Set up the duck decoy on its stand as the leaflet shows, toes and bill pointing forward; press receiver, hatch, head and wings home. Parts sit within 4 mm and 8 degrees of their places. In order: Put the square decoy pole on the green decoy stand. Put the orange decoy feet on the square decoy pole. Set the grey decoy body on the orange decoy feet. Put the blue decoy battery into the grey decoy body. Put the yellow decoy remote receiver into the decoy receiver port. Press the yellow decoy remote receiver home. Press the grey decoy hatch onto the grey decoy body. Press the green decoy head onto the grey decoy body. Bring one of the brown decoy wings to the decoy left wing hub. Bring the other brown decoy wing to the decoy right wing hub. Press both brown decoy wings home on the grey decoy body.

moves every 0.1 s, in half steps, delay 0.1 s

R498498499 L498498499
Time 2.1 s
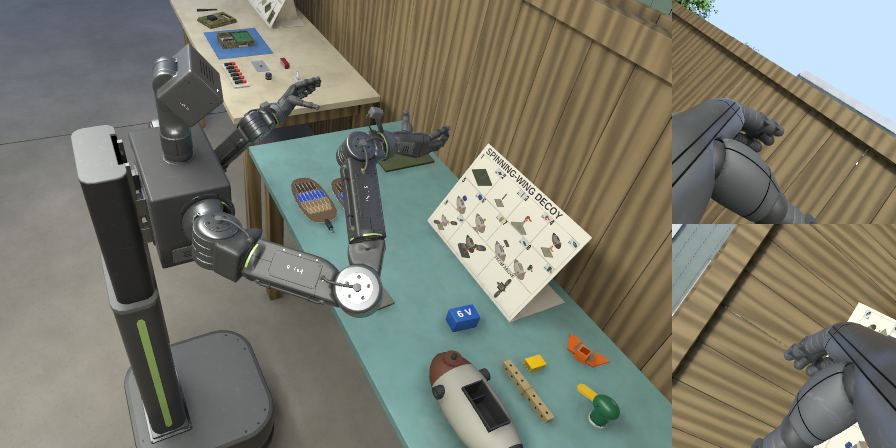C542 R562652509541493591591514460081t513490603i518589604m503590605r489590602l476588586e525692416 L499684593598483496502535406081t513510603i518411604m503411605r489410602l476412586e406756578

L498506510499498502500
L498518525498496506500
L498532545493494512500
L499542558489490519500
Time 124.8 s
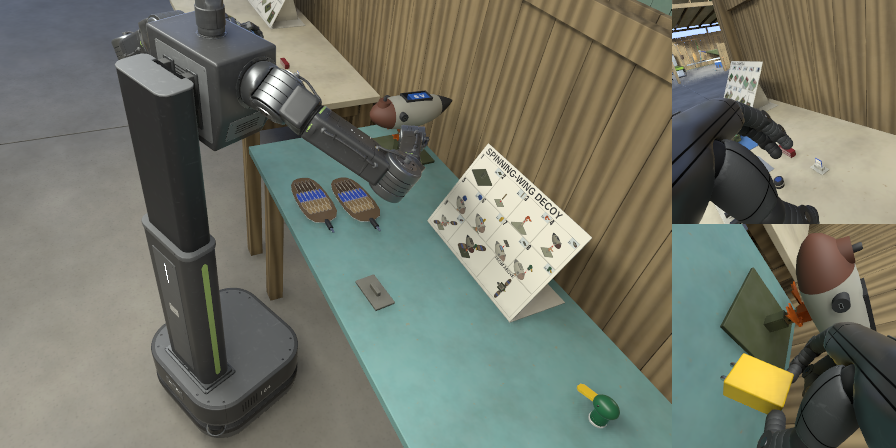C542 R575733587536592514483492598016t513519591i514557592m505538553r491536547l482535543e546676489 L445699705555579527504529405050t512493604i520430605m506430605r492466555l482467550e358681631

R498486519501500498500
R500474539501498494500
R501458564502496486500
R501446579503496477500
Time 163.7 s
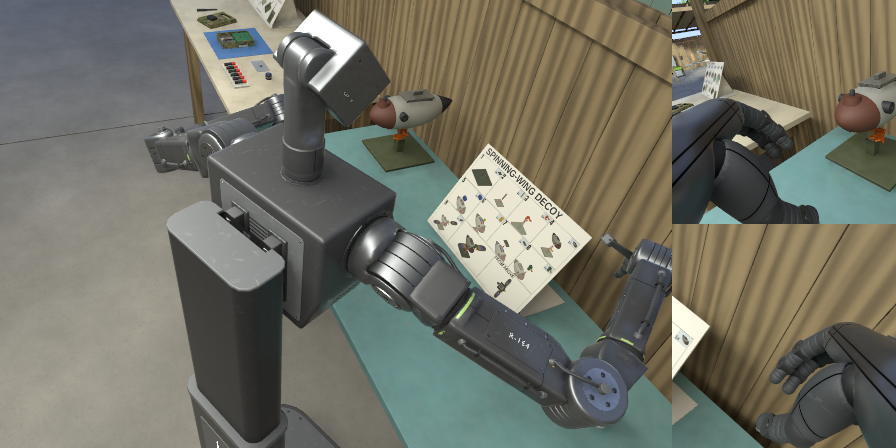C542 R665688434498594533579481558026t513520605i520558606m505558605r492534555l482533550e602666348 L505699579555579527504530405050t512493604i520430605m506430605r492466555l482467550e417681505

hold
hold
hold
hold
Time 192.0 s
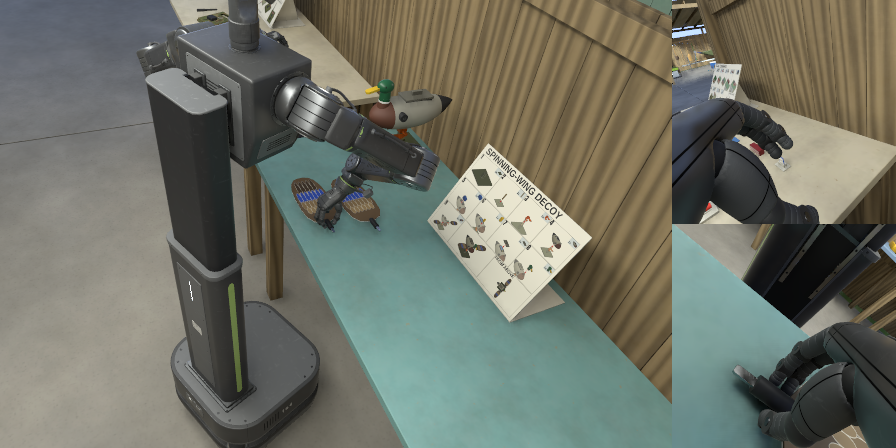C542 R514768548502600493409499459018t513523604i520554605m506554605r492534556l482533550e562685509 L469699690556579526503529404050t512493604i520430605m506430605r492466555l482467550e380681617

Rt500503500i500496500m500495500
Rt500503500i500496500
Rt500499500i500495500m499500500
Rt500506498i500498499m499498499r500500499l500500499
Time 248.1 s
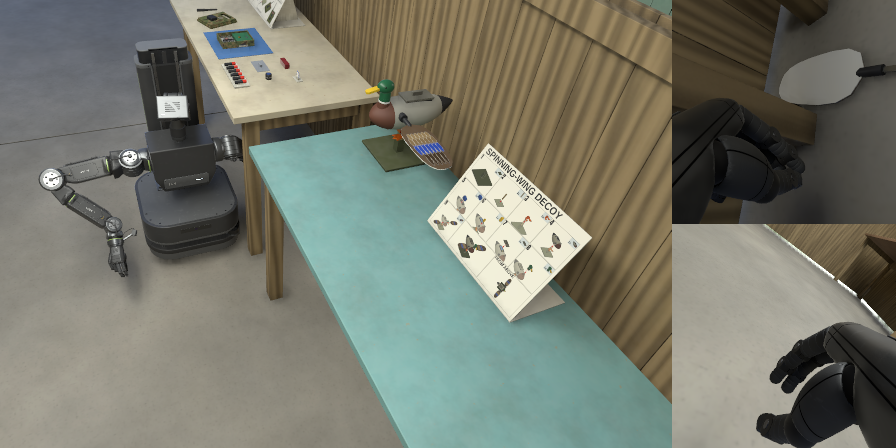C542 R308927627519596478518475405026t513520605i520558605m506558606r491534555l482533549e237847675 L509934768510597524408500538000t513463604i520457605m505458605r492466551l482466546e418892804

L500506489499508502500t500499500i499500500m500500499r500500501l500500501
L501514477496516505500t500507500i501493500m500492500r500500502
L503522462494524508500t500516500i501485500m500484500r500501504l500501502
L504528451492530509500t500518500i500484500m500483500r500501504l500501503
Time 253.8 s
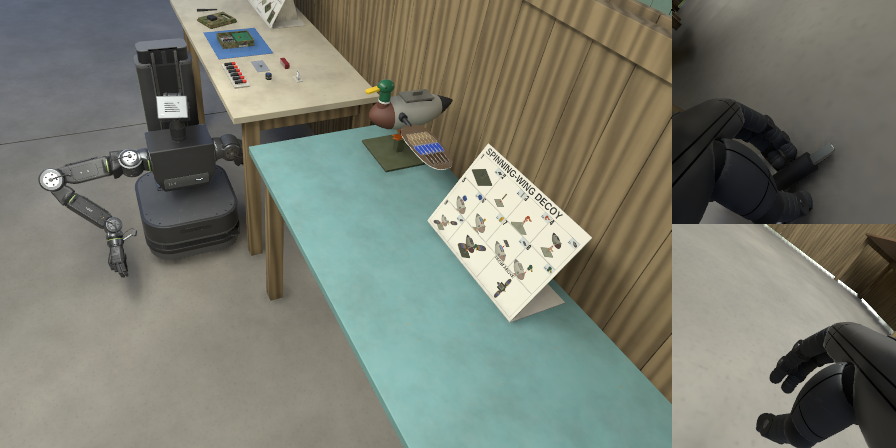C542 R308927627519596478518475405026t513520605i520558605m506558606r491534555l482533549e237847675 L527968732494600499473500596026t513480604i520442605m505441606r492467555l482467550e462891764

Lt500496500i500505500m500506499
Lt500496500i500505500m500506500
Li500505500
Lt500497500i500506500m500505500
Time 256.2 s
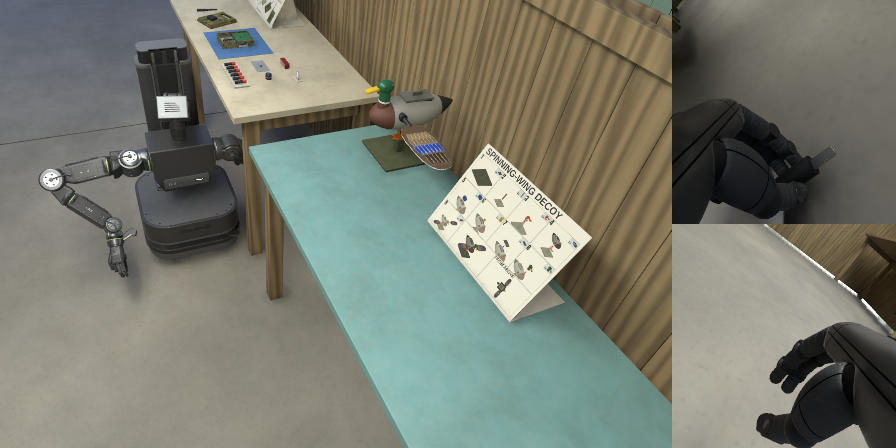C542 R308927627519596478518475405026t513520605i520558605m506558606r491534555l482533549e237847675 L524961729494600500474499597011t513474605i521452606m505450606r492465548l482466544e458891772

L461448448498504499500
L455448443
L454448441
L452448440499498502500
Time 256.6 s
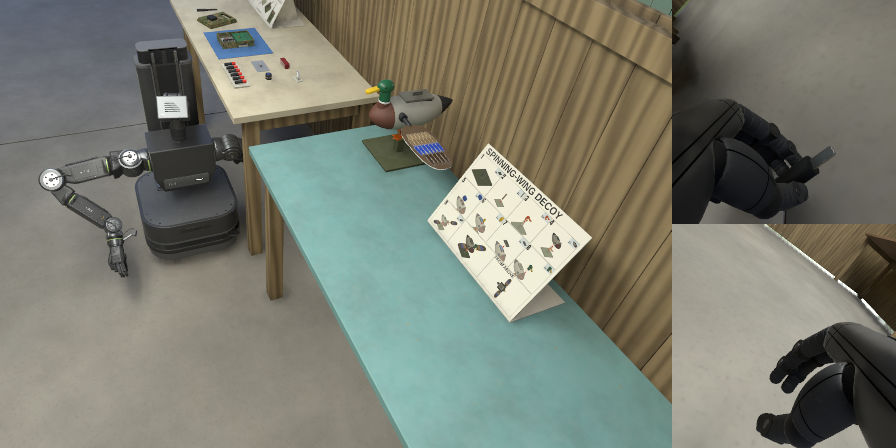C542 R308927627519596478518475405026t513520605i520558605m506558606r491534555l482533549e237847675 L518953720494600500476499597011t513474605i521452606m505450606r491465547l482465543e455890780

L452448440498496504500
L451446442498492506500
L452442444496486509500
L453440451495478511500
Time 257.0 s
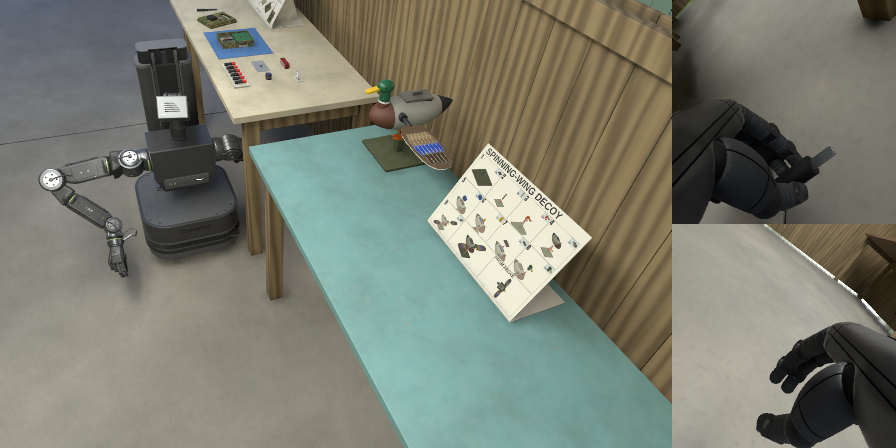C542 R308927627519596478518475405026t513520605i520558605m506558606r491534555l482533549e237847675 L509943709492600499472499596011t513474605i521452606m505450606r491465547l482465543e455888783

L458440460494472513500
L464442473492468514500t504480493i497512495r500499499
L472444484491464516500
L478448495490464518500
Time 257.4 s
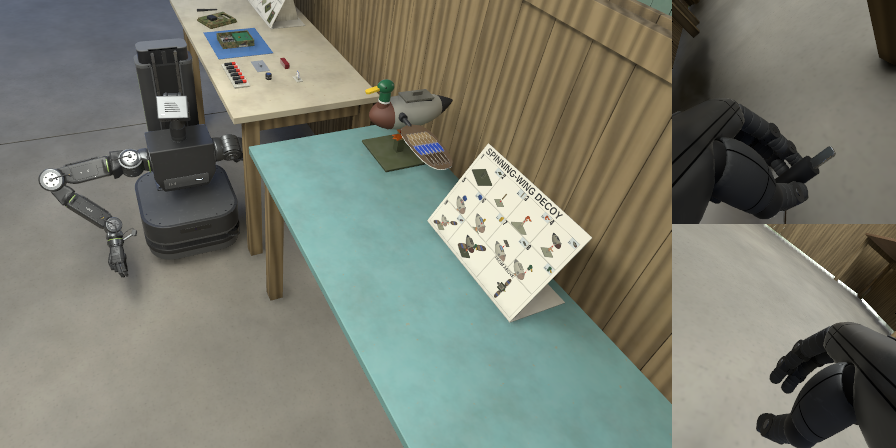C542 R308927627519596478518475405026t513520605i520558605m506558606r491534555l482533549e237847675 L501931702484598492453500588011t513475605i520452606m505450606r491464547l482465543e453888785

L483454504489464515500
L487456510489464515500
L491458516489464515500
L494458519487464514500
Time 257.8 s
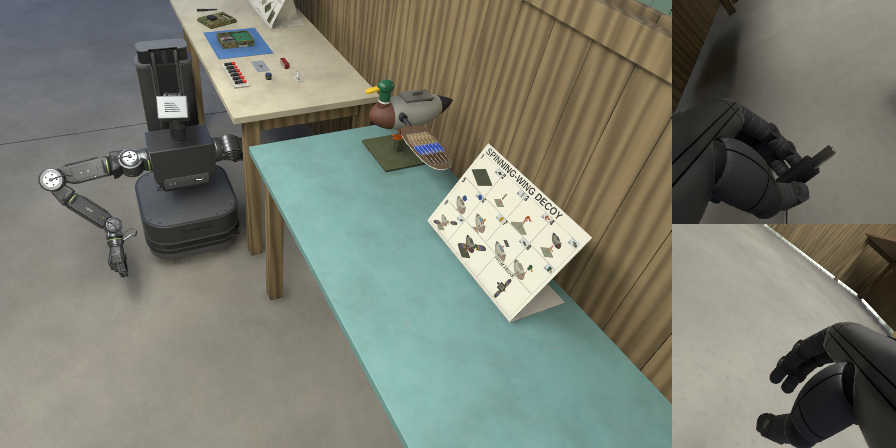C542 R308927627519596478518475405026t513520605i520558605m506558606r491534555l482533549e237847675 L498924703478596482436500577011t513475605i520452606m505451606r491464547l482465543e449890788

L496460524488464512500
L500460526486464511500
L502462529486464511500
L503462534484464511500
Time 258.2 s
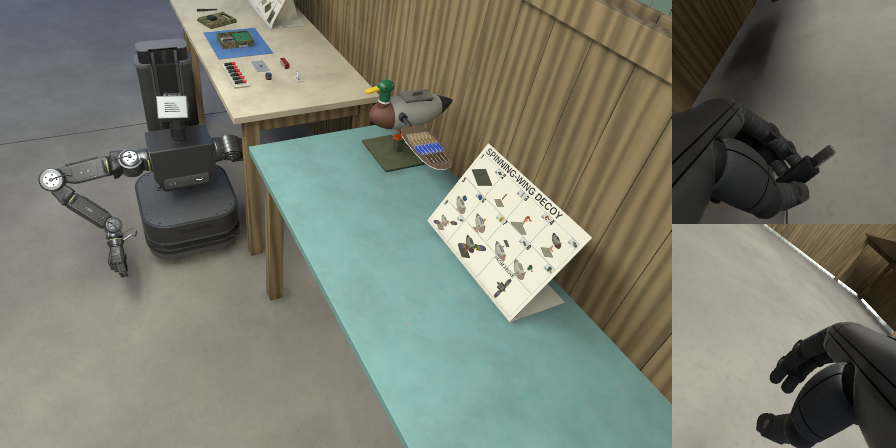C542 R308927627519596478518475405026t513520605i520558605m506558606r491534555l482533549e237847675 L498916707477592469420500560011t513475605i520452606m505451606r491464547l482465543e442892791

L504462537484464511500
L504460537483464508500
L507460540483464508500
L508460543482464505500e464510513
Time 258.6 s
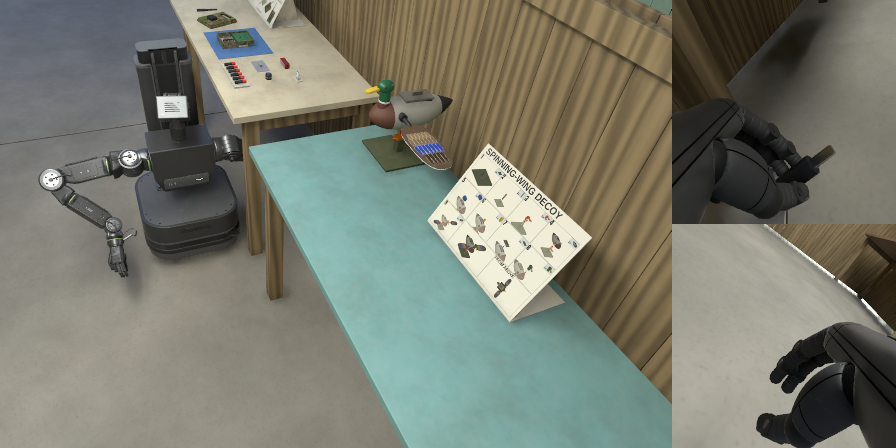C542 R308927627519596478518475405026t513520605i520558605m506558606r491534555l482533549e237847675 L499909713480587455408500540011t513475605i520452606m505451606r491464547l482465543e435896793

L509460545482464505500e465510511
L508460547482466505500
L510460548481466505500
L511460550481464503500
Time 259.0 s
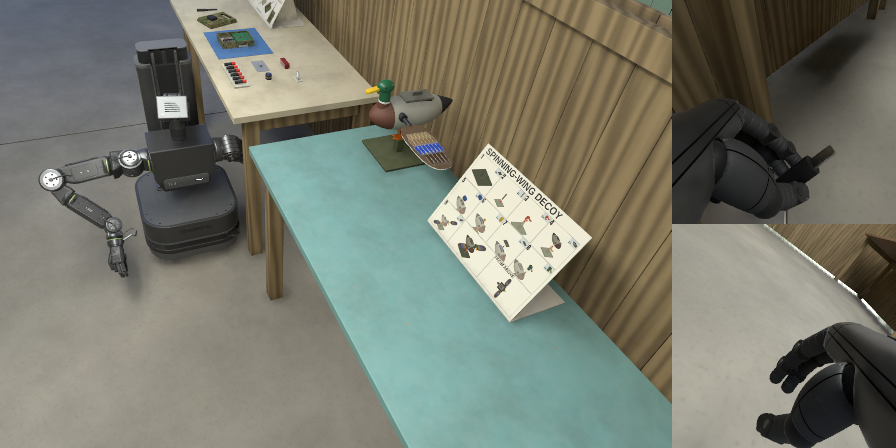C542 R308927627519596478518475405026t513520605i520558605m506558606r491534555l482533549e237847675 L500901721489580442402500519011t513475605i520452606m505451606r491464547l482465543e429898795

L514458552480464502500e468496519
L515456555480464500500e471490522
L515456557480466500500e471496516
L517456557479466498500
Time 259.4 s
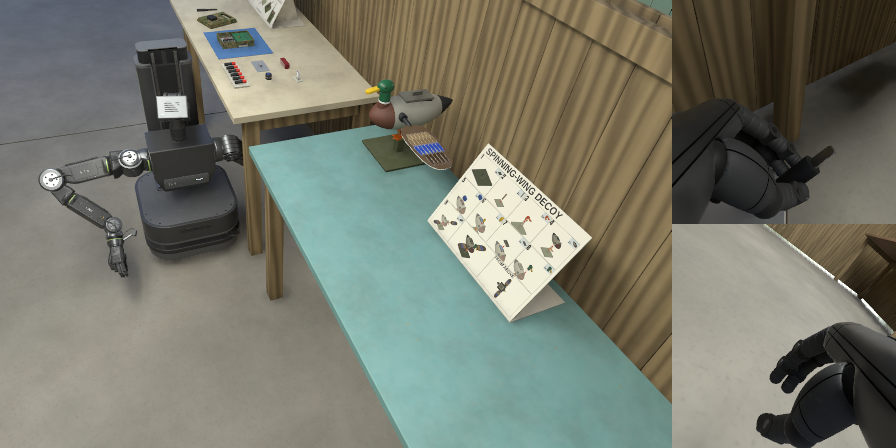C542 R308927627519596478518475405026t513520605i520558605m506558606r491534555l482533549e237847675 L503893730502572431400500496011t513475605i520452606m505451606r491464547l482465543e423898797

L518456560480466496500
L519454563480464496500
L519454563480464496500t502480493m500507496
L520452563479464493500
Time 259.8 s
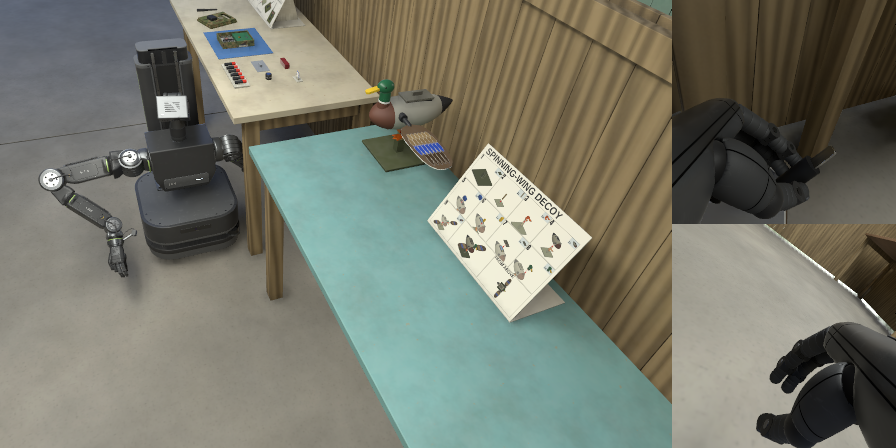C542 R308927627519596478518475405026t513520605i520558605m506558606r491534555l482533549e237847675 L507885741520562424403500475011t513475605i520452606m505451606r491464547l482465543e419900796

L521452566480466491500
L521452566480466491500
L522454564482468490500
L520458559484470491500
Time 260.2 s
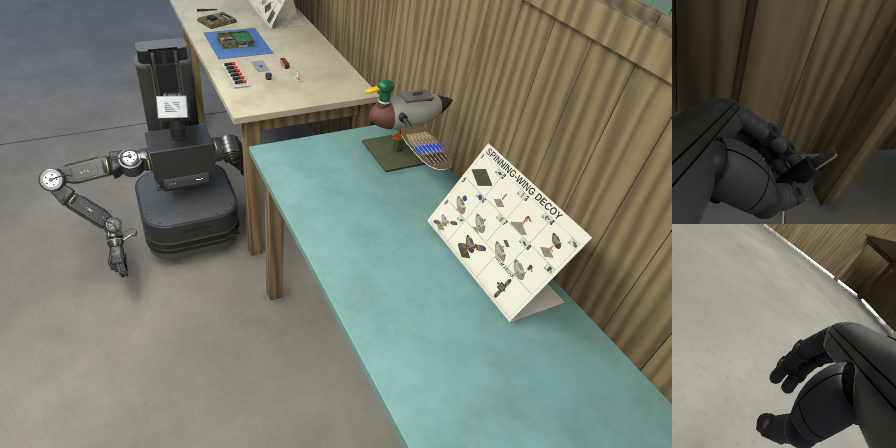C542 R308927627519596478518475405026t513520605i520558605m506558606r491534555l482533549e237847675 L512876753539551423411500454011t513475605i520452606m506450605r491464547l482465543e418902794

L519464552486476492500
L516470544488480493500
L513476534492484494500
L510482526493486495500
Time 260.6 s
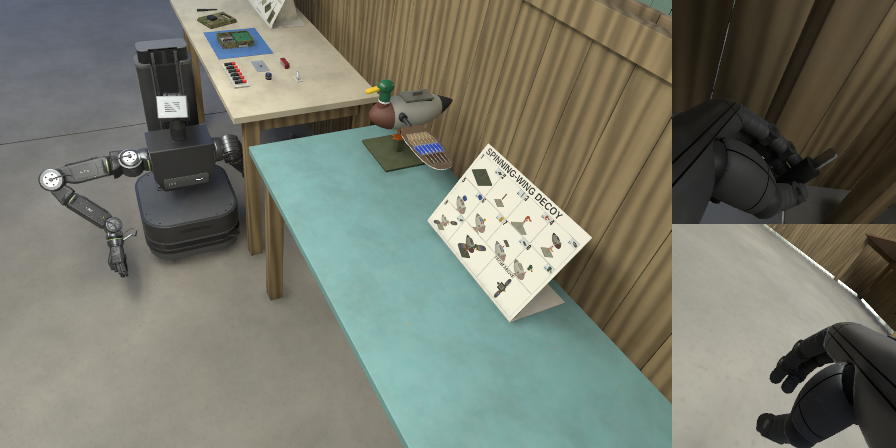C542 R308927627519596478518475405026t513520605i520558605m506558606r491534555l482533549e237847675 L515869762552542426419499442011t512475605i520452606m506450605r491464547l482465543e419903792

L506490516497492497500
hold
hold
hold
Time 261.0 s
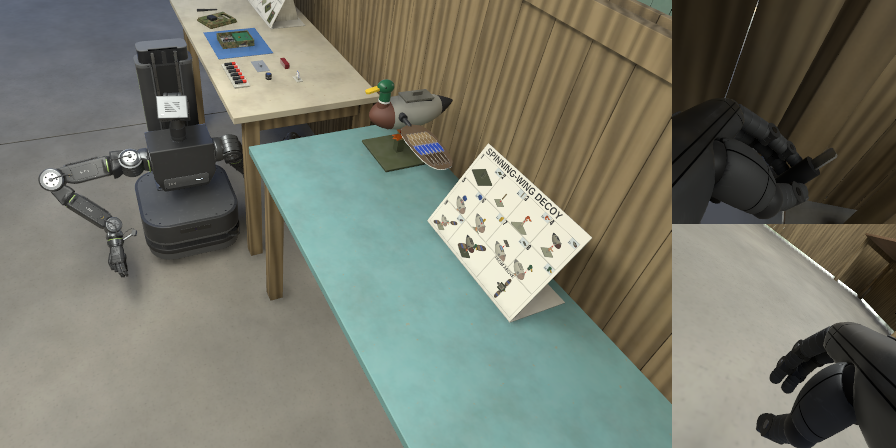C542 R308927627519596478518475405026t513520605i520558605m506558606r491534555l482533549e237847675 L516867765557540428421500438011t512475605i520452606m506450605r491464547l482465543e420903791

hold
B501498502
B503494505
Lt504480493 B506490509
B508487512
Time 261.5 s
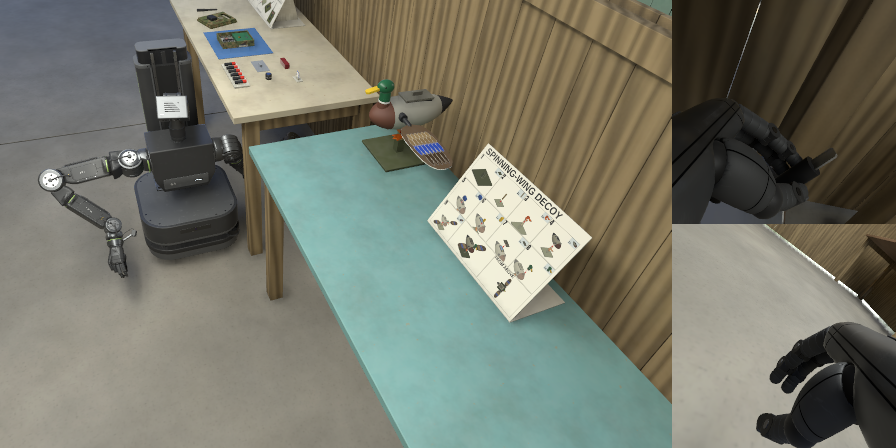C542 R308927625519596478519475405026t513520605i520558605m506558606r491534555l482533549e236847671 L515867765557540428422500437011t512475605i520452606m506450605r491464547l482465543e418903790

B510483516
B511479519
B514476522
B516473526
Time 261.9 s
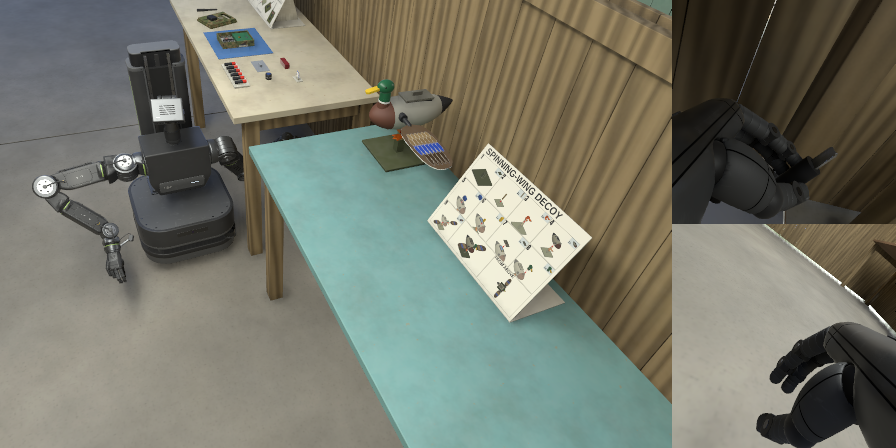C542 R309927616520596479524475406026t513520605i520558605m506558606r491534555l482533549e234847657 L508867767561540431425500433011t513475605i520452606m506450605r491464547l482465543e409903786

B518469529
B520466532
B522463535
B524460538
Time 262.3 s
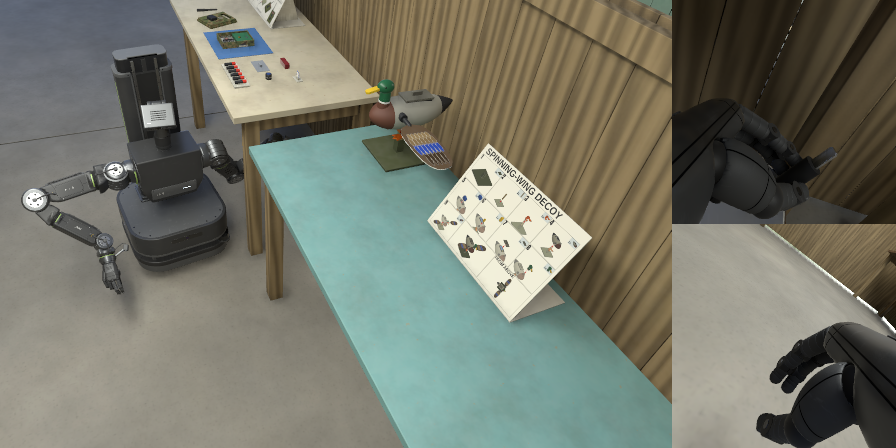C542 R311927600522596481532475409026t513520605i520558605m506558606r491534555l482533549e233847632 L496867768567540437432500427011t513475605i520452606m506450605r491464547l482465543e394903778

B526457540
B527454543
B529452545
B531450547
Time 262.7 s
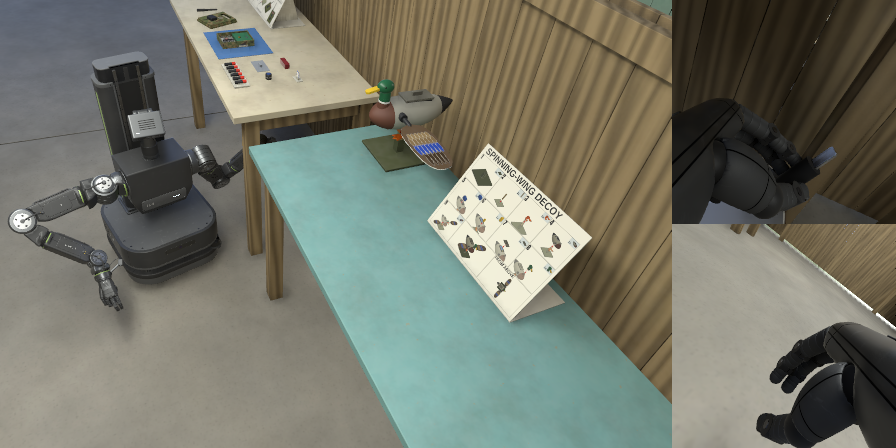C542 R317927578524596484544475414026t513520605i520558605m506558606r491534555l482533549e235847599 L478867768574540446442500419011t513475605i520452606m506450605r491464547l482465543e376903764

B532448550
B533446552
B535444553
B536442555
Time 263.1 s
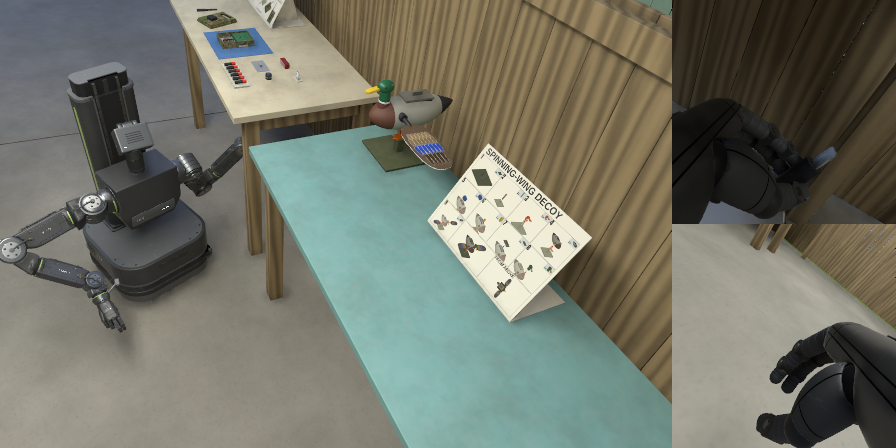C542 R327927552526596488557475422026t513520605i520558605m506558606r491534555l482533549e244847560 L457867765582540459455500411011t513475605i520452606m506451605r491464547l482465543e357903745

B536441556
B537440557
B538438558
Lm499506497 B539437559
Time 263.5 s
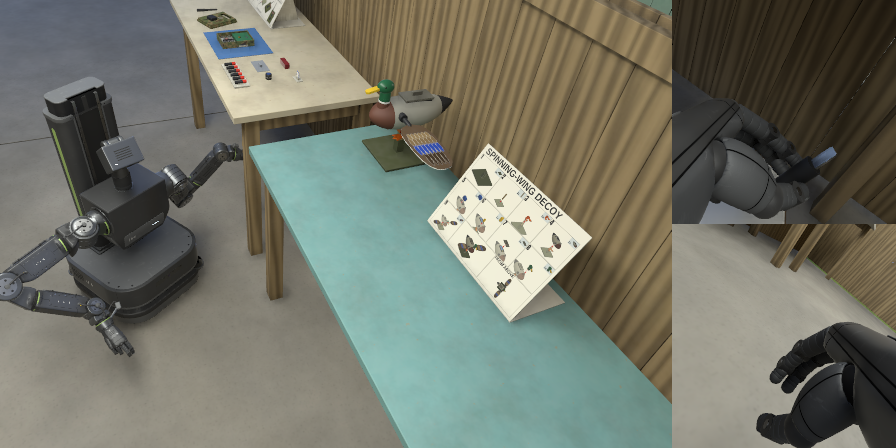C542 R344927525528596493569475433026t513520605i520558605m506558606r491534555l482533549e260847518 L435867758588540473471500404011t513475605i520452606m506451605r491464547l482465543e339903720

B539437560
L500500500 B540438560
B540437560
B539437560
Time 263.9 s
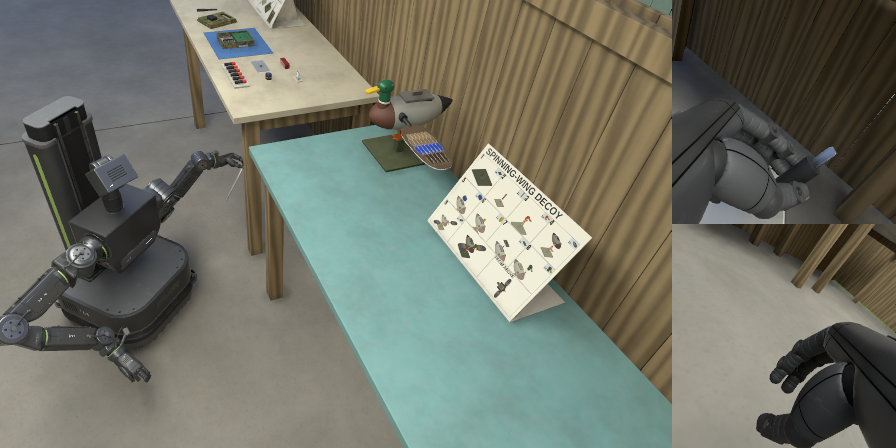C542 R369927498529596499582475448026t513520605i520558605m506558606r491534555l482533549e285847478 L410867744591540492491500400011t513475605i520452606m506450605r491464547l482465543e325903691

B539437560
B539438560
B539438559
B538439558
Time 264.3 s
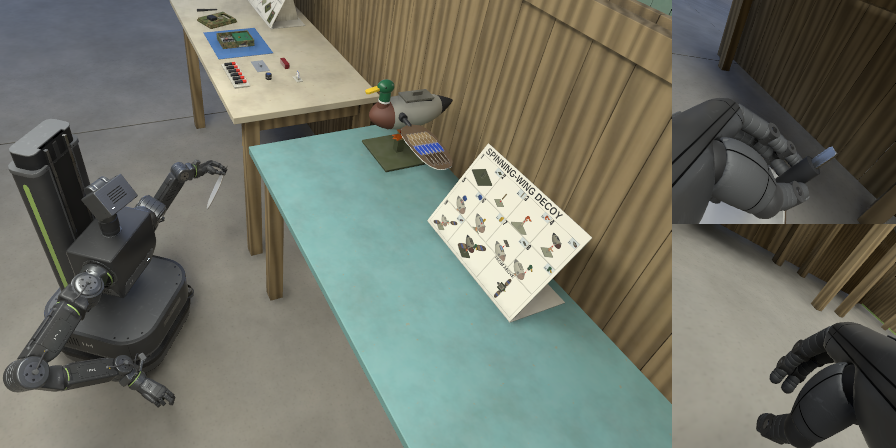C542 R392927480529596504589475462026t513520605i520558605m506558606r491534555l482533549e317847444 L393867730591540507508500400011t513475605i520452606m506450605r491464547l482465543e317903661

B537440557
B536442555
B535443554
B534445552
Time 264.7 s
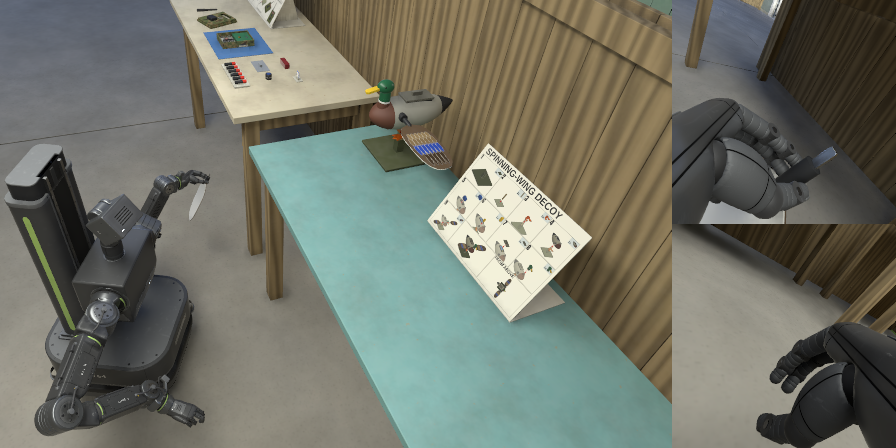C542 R420927466528596509594475478026t513520605i520558605m506558606r491534555l482533549e352847417 L378867712589540523525500403011t513475605i520452606m506450605r491464547l482465543e315903631

B533447551
B531449549
B530451546
B528453544
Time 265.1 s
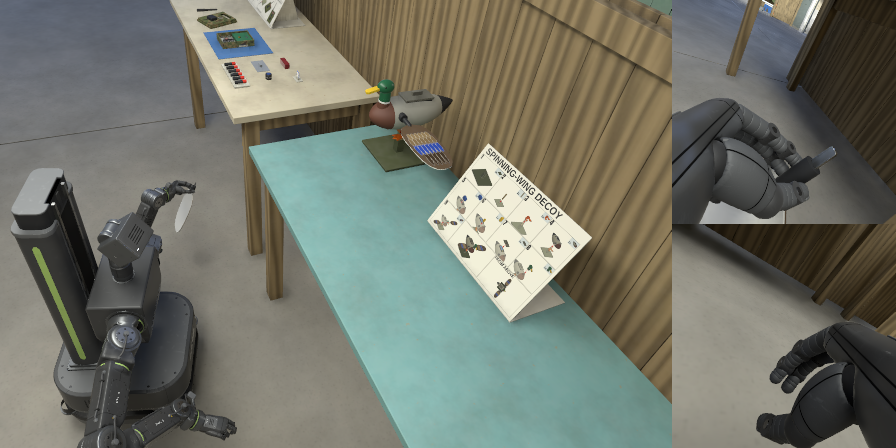C542 R447927458526596513597475493026t513520605i520558605m506558606r491534555l482533549e386847399 L367867694584540536539500408011t513475605i520452606m506450605r491464547l482465543e317903605

B526456542
B525459539
B523461536
B521464533
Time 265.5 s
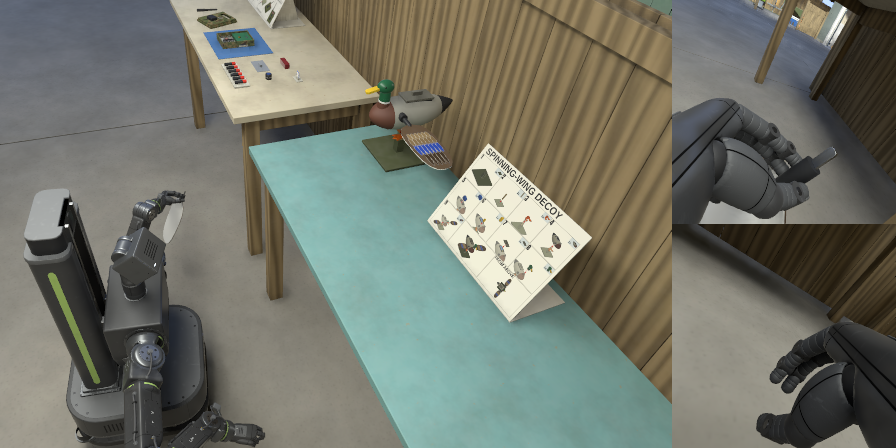C542 R469927454524596516597475505026t513520605i520558605m506558606r491534555l482533549e415847389 L360867679579540546551500414011t513475605i520452606m506450605r491464547l482465543e322903585

B519468530
B517471527
B515474524
B513478521
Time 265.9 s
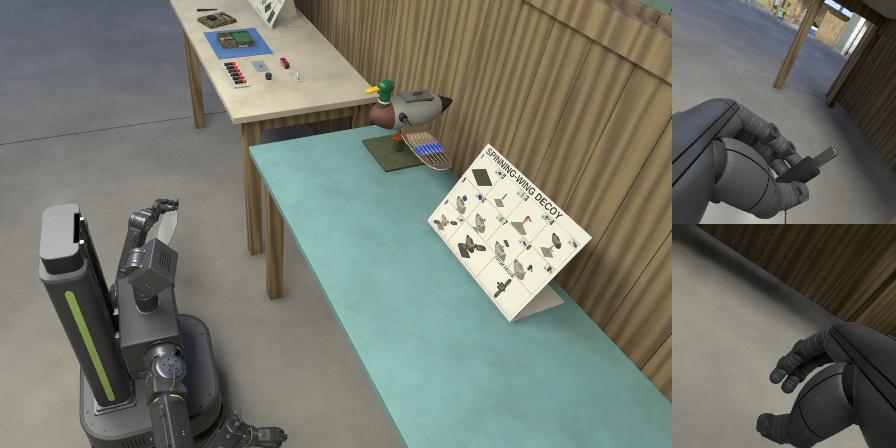C542 R485927453523596518596475514026t513520605i520558605m506558606r491534555l482533549e436847383 L357867667575540553558500419011t513475605i520452606m506450605r491464547l482465543e327903571

B511482518
B508485514
B506488510
Lt504479492i497513495m499506498 B504492507
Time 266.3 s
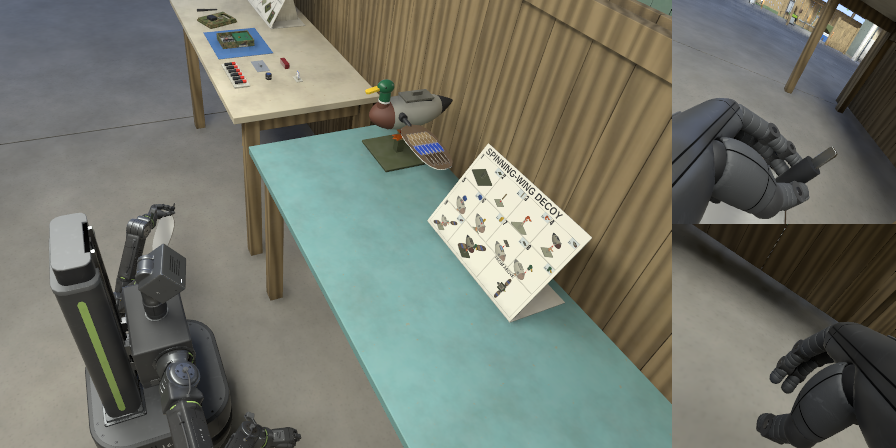C542 R494927453522596519595475519026t513520605i520558605m506558606r491534555l482533549e448847381 L355867660572540557562500422011t513475605i520452606m506450605r491464547l482465543e330903563

hold
hold
hold
R500498500 L500498500
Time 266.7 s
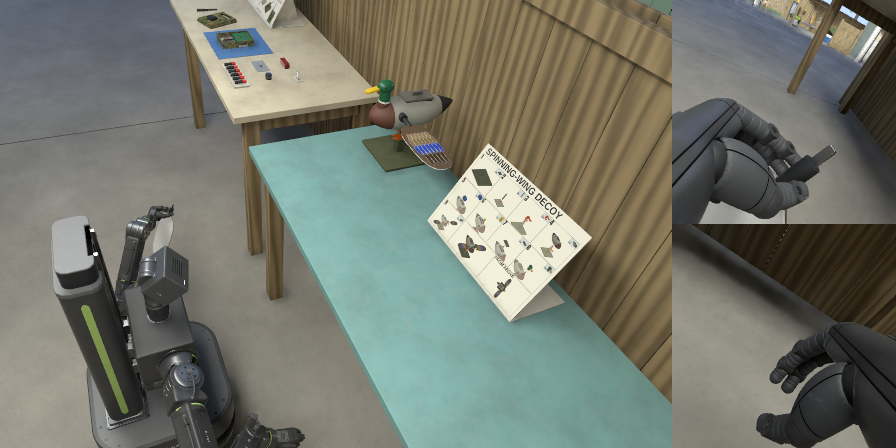C542 R496927453522596519595475519026t513520605i520558605m506558606r491534555l482533549e449847381 L355867659571540558563500422011t513474604i520451606m505450606r491464547l482465543e330903563

R500492500e500492500 L500490500e500492500
R500482500e500482500 L500482500e500482500
R500470500e502470501 L500472500e501470498
R500462500e502460501 L500462500e501462498
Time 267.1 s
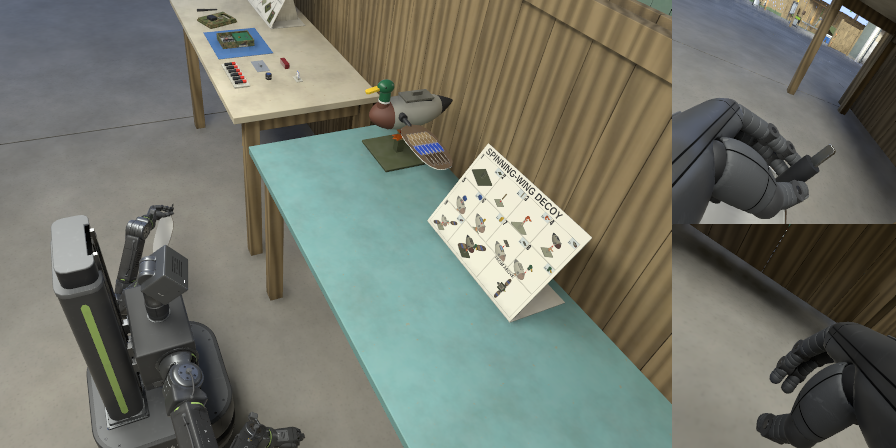C542 R496925453522596519595475519026t513520605i520558605m506558606r491534555l482533549e449844381 L355865659571540558563500422011t513474604i520451606m505450606r491464547l482465543e330901563

R500452500e500454500 L500452500e500454500
R500444500e496448498 L500444500e498448504
R500436500e491444496 L500436500e495444507
R500442500e494446498 L498442499t503480493e496446505
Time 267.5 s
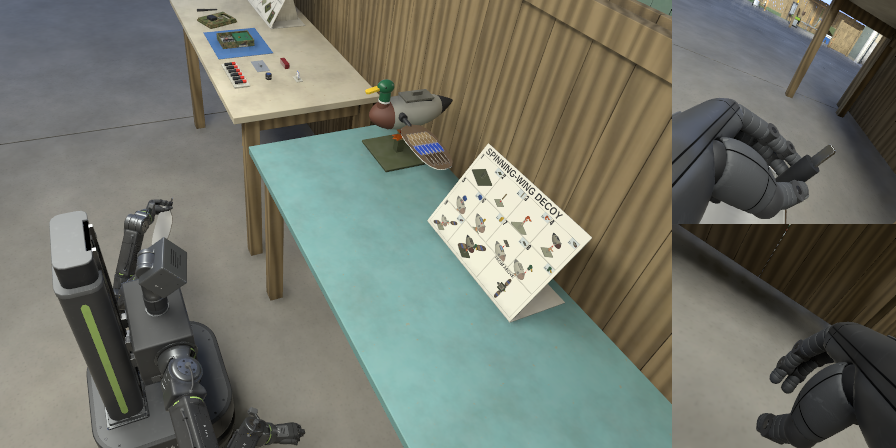C542 R496916453522596519595475519026t513520605i520558605m506558606r491534555l482533549e448835381 L355856659571540558563500422011t513474604i520451606m505450606r491464547l482465543e330891563

R500448500e498450499 L498448499e499450502
R500452500e500452500 L500452500e500452500
R500450500e500452500 L500450500e500452500
R500452500e502452501 L500452500e501452498
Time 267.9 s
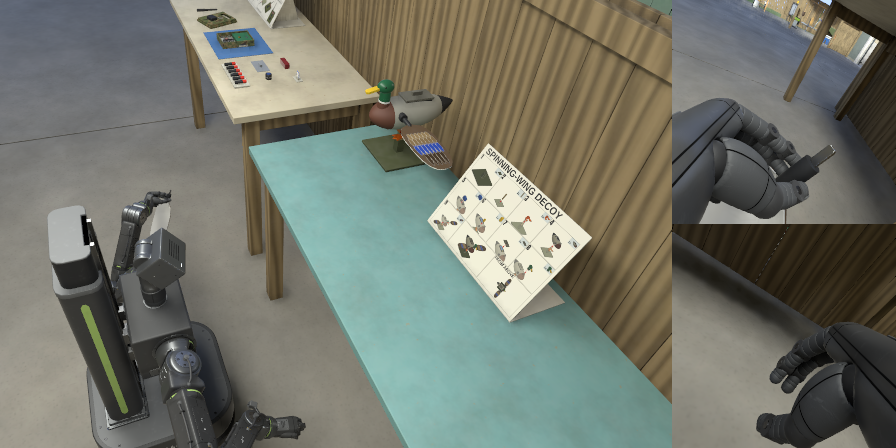C542 R496906453522596519595475519026t513520605i520558605m506558606r491534555l482533549e448826380 L355846659571540558563500422011t513474604i520451606m505450606r491464547l482465543e329882564

R500452500e502450501 L500452500e501450498
R500450500e500450500 L500450500e500450500
R500450500e500450500 L500450500e500450500
R500448500e498450499 L500448500e499450502
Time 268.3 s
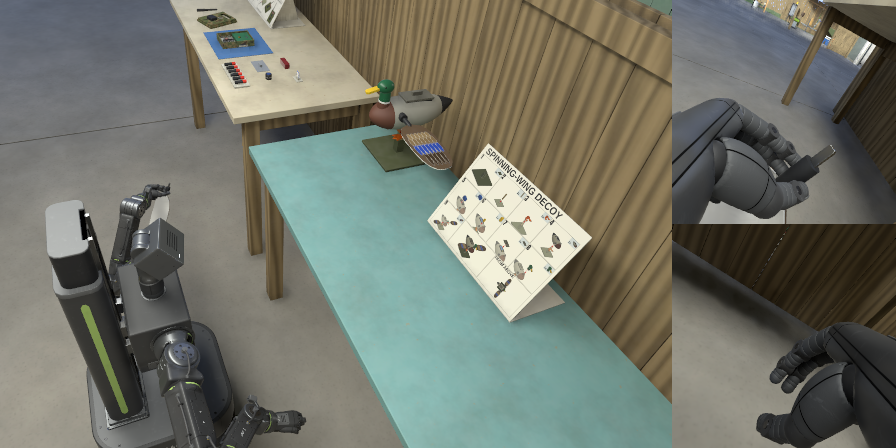C542 R496897453522596519595475519026t513520605i520558605m506558606r491534555l482533549e448817381 L355837659571540558563500422011t513474604i520451606m505450606r491464547l482465543e329873564

R500450500e500450500 L500450500e500450500
R500448500e500450500 L500450500t502480493e500450500
R500450500e502450501 L500452500e501450498
R498450499e500450500 L500450500e500450500
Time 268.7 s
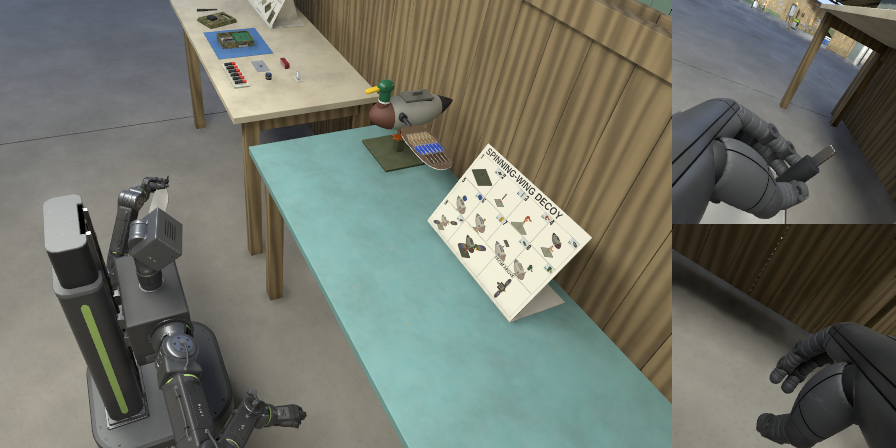C542 R496888453522596519595475519026t513520605i520558605m506558606r491534555l482533549e448808380 L355828659571540558563500422011t513474604i520451606m505450606r491464547l482465543e329864564

R498452499e502452501 L500452500e501452498
R500452500e500452500 L500450500e500450500
R500450500e502450501 L500450500e500450500
R500450500e502450501 L500450500e500450500
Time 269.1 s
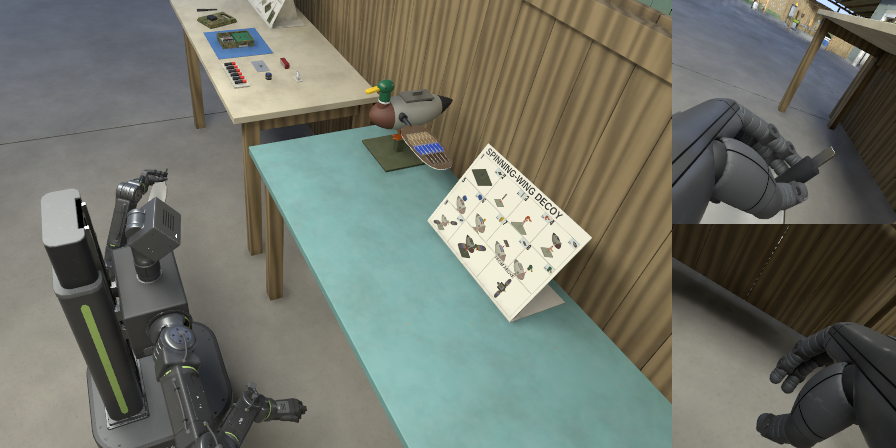C542 R496879453522596519595475519026t513520605i520558605m506558606r491534555l482533549e448799381 L355819659571540558563500422011t512474604i520452606m505450606r491464547l482465543e329855564

R500448500e500450500 L500448500e500450500
R500448500e500450500 L498448499e500450500
R500450500e500450500 L498450499e500450500
R500452500e500452500 L500450500e500450500
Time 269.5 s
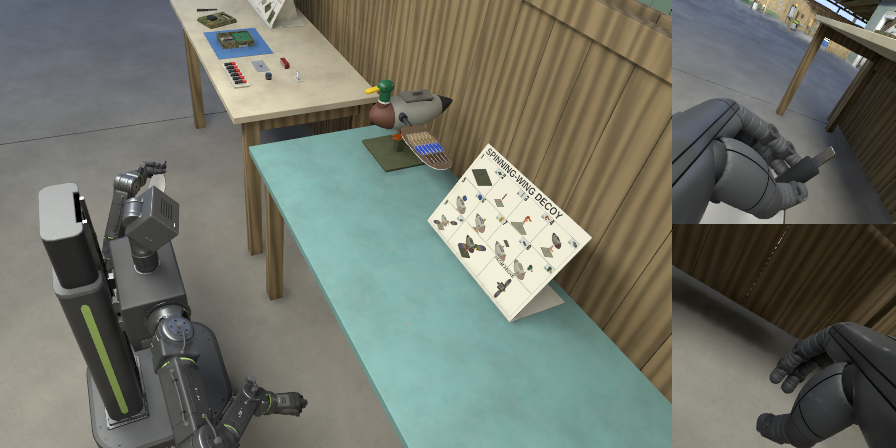C542 R496870453522596519595475519026t513520605i520558605m506558606r491534555l482533549e448789381 L355810659571540558563500422011t512474604i520452606m505450606r491464547l482465543e329846564

R500450500e500452500 L500450500e500450500
R500450500e502450501 L500450500e500450500
R500454500e504452502 L500456500e502452496
R499464502e509456504 L500464500e504456491
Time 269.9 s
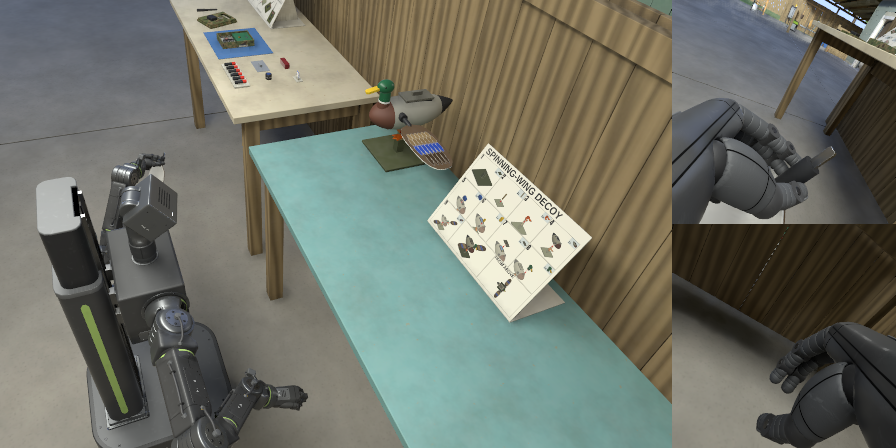C542 R496861453522596519595475519026t513520605i520558605m506558606r491534555l482533549e448780381 L355801659571540558563500422011t512474604i520452606m505450606r491464547l482465543e329837564

R500472500e507468503 L500474500e503466493
R500484500e504480502 L500484500e502480496
hold
hold
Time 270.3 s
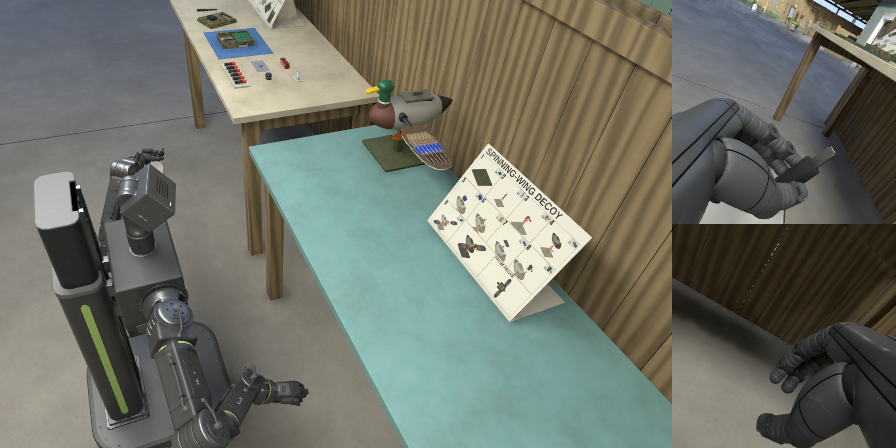C542 R496856453522596519595475519026t513520605i520558605m506558606r491534555l482533549e449776381 L355796659571540558563500422011t512474604i520452606m505450606r491464547l482465543e330832562

hold
L501494498504500495500
L501490498508500492500
L503486497510498487500
L504486495513498484500
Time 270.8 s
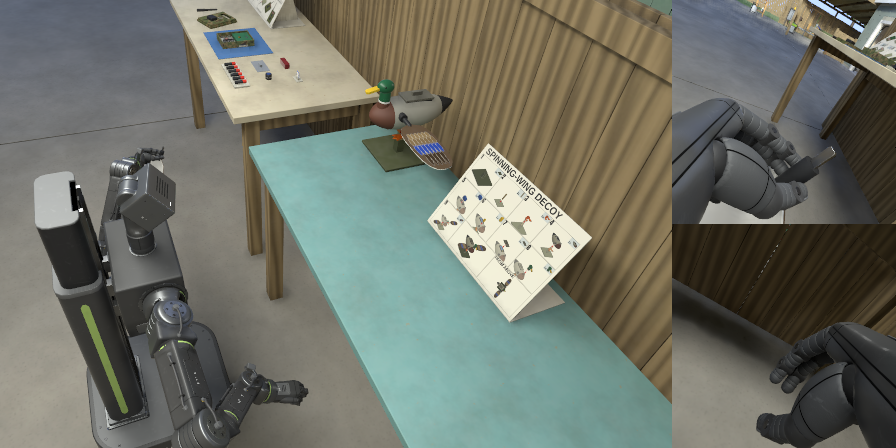C542 R496856453522596519595475519026t513520605i520558605m506558606r491534555l482533549e449776381 L355795659572536559563500422011t512474604i520452606m505450606r491464547l482465543e332834562

L507482494516498479500
L507478494519500476500
L507476494524498471500
L507476494526498470500
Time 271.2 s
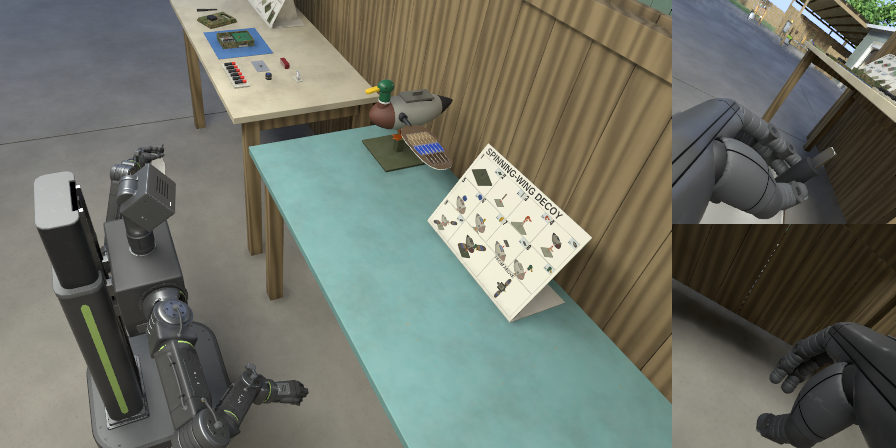C542 R496856453522596519595475519026t513520605i520558605m506558606r491534555l482533549e449776381 L356791658576520562564500423011t512474604i520452606m505450606r491464547l482465543e338838560

L508476492527498468500
L508474492527498468500
L508474492527498468500
L507476494527498468500
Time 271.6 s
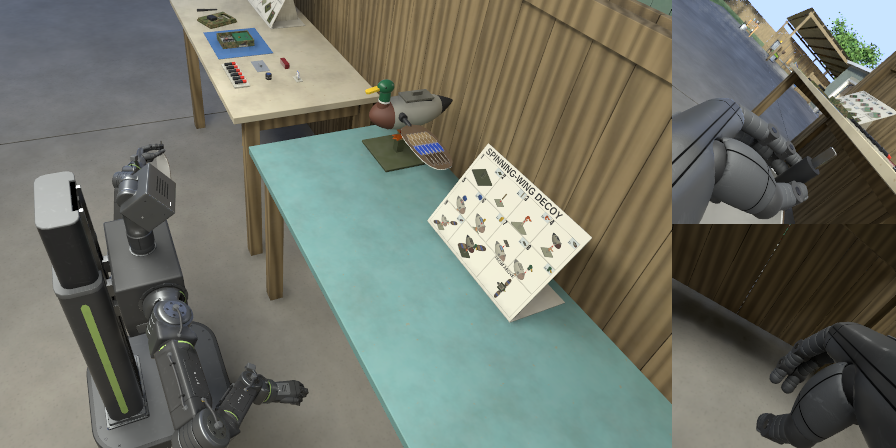C542 R496856453522596519595475519026t513520605i520558605m506558606r491534555l482533549e449776381 L358786657576494565565500424011t512474604i520452606m505450606r491464547l482465543e349843558

L507476494527500468500
L505476493527500468500
L505476493526498470500
L503478493527498468500
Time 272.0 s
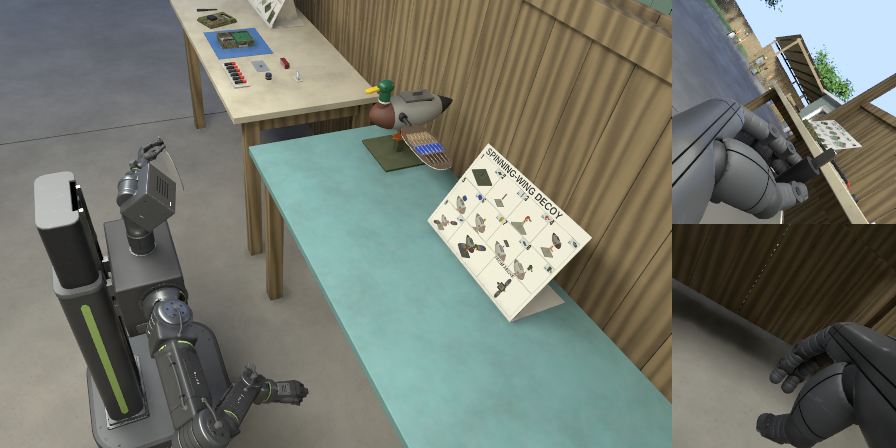C542 R496856453522596519595475519026t513520605i520558605m506558606r491534555l482533549e449776381 L359781656572468562565500424011t512474604i520452606m505450606r491464547l482465543e358846558

L506478492527500468500
L504478491527500468500
L504478491527500468500t504481493i497514494
L503478493527500468500
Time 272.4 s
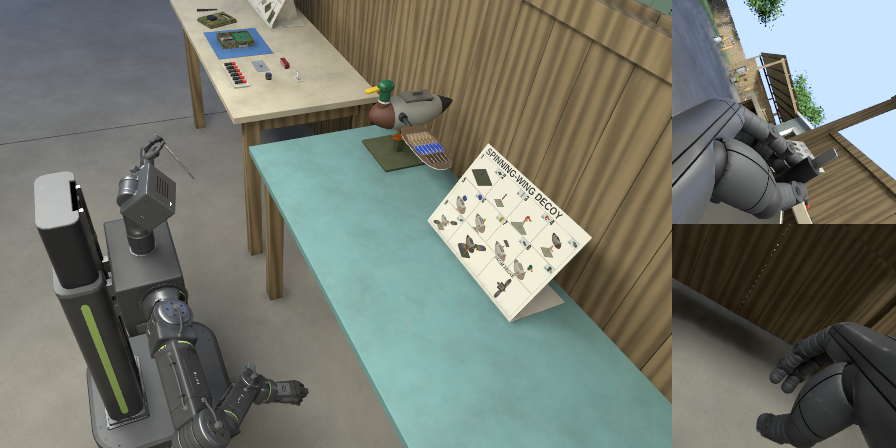C542 R496856453522596519595475519026t513520605i520558605m506558606r491534555l482533549e449776381 L360776654563445555566500424011t512474604i520452606m505450606r491464547l482465543e365847557

L501480492527500468500
L500480491527500468500
L498480488527500468500
L498482488527500468500
